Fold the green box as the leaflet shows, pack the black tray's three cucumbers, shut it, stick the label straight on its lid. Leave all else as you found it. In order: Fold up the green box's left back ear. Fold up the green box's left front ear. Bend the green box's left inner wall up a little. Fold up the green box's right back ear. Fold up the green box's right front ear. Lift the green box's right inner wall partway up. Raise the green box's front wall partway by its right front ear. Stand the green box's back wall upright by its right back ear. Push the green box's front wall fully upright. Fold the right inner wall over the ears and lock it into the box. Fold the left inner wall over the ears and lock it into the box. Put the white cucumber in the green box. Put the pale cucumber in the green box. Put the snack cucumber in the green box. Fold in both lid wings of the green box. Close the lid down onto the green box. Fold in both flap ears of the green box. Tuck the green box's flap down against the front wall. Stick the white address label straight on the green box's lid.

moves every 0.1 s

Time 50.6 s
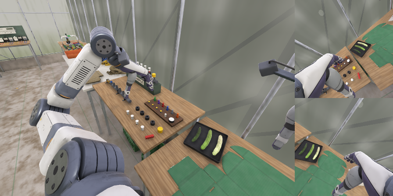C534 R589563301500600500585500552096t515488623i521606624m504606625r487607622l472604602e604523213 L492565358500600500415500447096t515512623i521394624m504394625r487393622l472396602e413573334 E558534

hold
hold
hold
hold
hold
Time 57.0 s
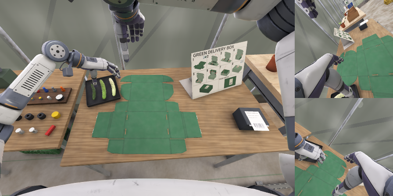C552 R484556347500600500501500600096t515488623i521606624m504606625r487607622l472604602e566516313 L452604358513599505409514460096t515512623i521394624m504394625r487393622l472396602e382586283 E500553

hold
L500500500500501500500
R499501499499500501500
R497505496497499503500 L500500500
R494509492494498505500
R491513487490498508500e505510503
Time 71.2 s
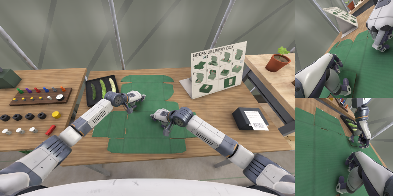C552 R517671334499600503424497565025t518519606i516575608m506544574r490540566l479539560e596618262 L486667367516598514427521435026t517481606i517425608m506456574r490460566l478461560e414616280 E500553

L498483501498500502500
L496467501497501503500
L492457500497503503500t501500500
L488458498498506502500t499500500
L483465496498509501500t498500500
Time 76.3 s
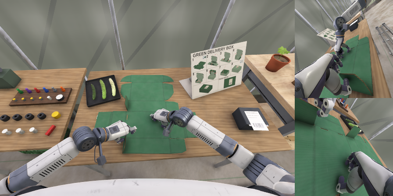C552 R517671333499600503424497565025t518519606i516575607m506544574r490540566l479539560e596618262 L477655308523596514419527449027t517482607i517425608m506456574r490460566l478461560e384610237 E500553

L526518504501490500500
L518524504500490500500t500500499
Rt504503503 L511526503499491501500
L506525503497495503500t502499500
L503520502496498505500t503499500
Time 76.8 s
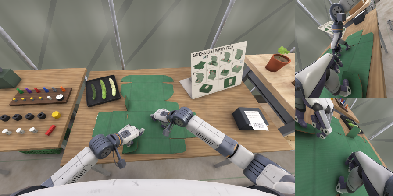C552 R517671333499600503424497565025t518519606i516575607m506544574r490540566l479539560e596618262 L485665309519597516427525436027t516482607i517425608m506456574r490460566l478461560e400622229 E500553

L500511503t503499500
Rt503503502
Lt502499500
L500499501499500500500
L499484502498500502500
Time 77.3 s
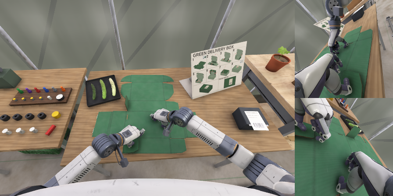C552 R517671333499600503424497565025t517519606i516575607m506544574r490540566l479539560e596618262 L485667309515598513427520435025t519481606i517425608m506456574r490460566l478461560e402623230 E500553

L497468503497501503500t501500500
L493459504497503503500
L489458504498506502500t498500500
L484463505498509502500t497500500
L478473508498511501500
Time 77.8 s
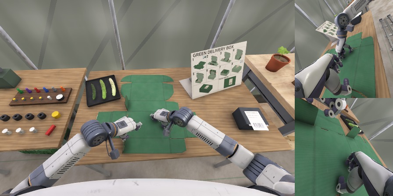C552 R516671333499600503424497565025t518519606i516575607m506544574r490540566l479539560e596618262 L480647310512599509420515442025t517481606i517425608m506456574r490460566l478461560e395619239 E500553

L469486514499512501500e467474519
L467495517500510500500
Rt504504502 L478499512
L492501506499502499500
hold
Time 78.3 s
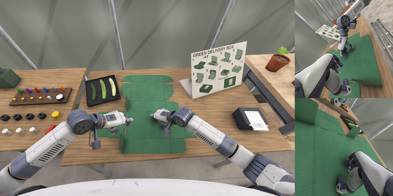C552 R517671333499600503424497565025t518519606i516575607m506544574r490540566l479539560e596618262 L469644314513599507414515452025t517481606i517425608m506456574r490460566l478461560e384610245 E500553

hold
L492502506500501500500
L482504511500502500500
L467507518500504500500
L456510523500506500500
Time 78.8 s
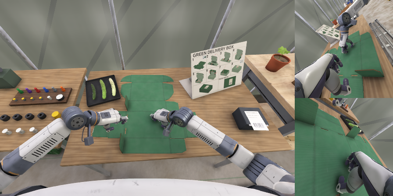C552 R516671333499600503424497565025t518519606i516575607m506544574r490540566l479539560e596618262 L460646319513599507412515456025t517481606i517425608m506456574r490460566l478461560e380606246 E500553

L447513527500507500500
L443515529500508500500e490486507
L445518529499508500500
L449522527499507500500
L455531523500506500500
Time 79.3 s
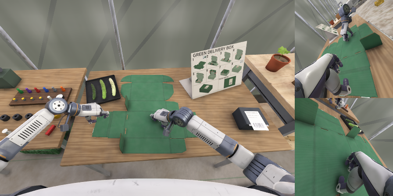C552 R517671333499600503424497565025t518519606i516575607m506544574r490540566l479539560e596618262 L433654333514599505407515467025t517481606i517425608m506456574r490460566l478461560e375599250 E500553

L462539519500505501500
Ri500499500 L477538512500503501500
L492531506
L501522502
L504515501
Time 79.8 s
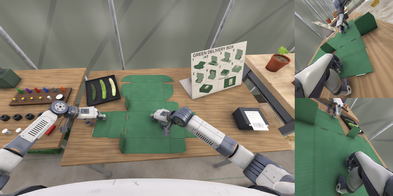C552 R517671333499600503424497565025t518519606i516574607m506544574r490540566l479539560e596618262 L426670336514599504406515471025t517481606i517425608m506456574r490460566l478461560e381605254 E500553

L508509501
Ri500501500 L511505502
L509503502
L506502501
L505498501
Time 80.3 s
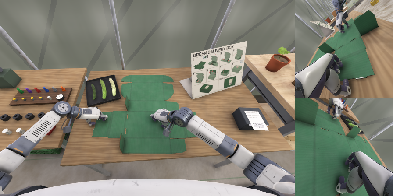C552 R517671333499600503424497565025t517519606i516575607m506544574r490540566l479539560e597618262 L428670336513599505405513471027t516482607i517425608m506456574r490460566l478461560e382606254 E500553

L506492501t501498500
L506485502500500497500
L507481501501500495500t502496499
L509479501502500492500t502495498
L510479501503500489500t502495497
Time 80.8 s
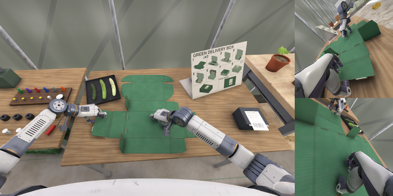C552 R517671333499600503424497565025t517519606i516575607m506544574r490540566l479539560e597618262 L430661336520598507407521471028t516484607i517425608m506456574r490460566l478461560e380604253 E500553

L512480501504500487500t503494497
L514482501504500486500t502494498
L516486500503500486500
L517490501503500488500t501497499
L517494501502500492500
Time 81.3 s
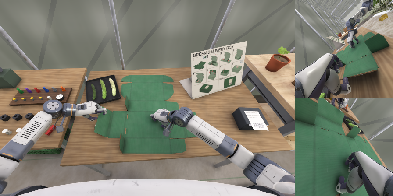C552 R517671334499600503424497565025t517519606i516575607m506544574r490540566l479539560e596618262 L436652337540591513413542474023t518478605i517425608m506456574r490460566l478461560e381607249 E500553

L516495501
L513488501498500502500t501500501
L510479502496500508500t501501501
L508467503494500518500t500502502
L507465502492500525500t498503501
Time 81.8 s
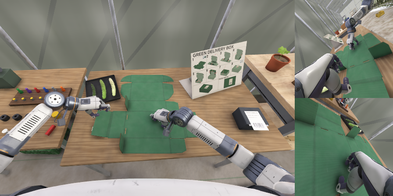C552 R517671333499600503424497565025t518519606i516575607m506544574r490540566l479539560e596618262 L441641336525597508408526472024t518479606i517425608m506456574r490460566l478461560e378602252 E500553

L504476503494499518500
L501492503497499507500
L500501502499500501500
hold
L500501502
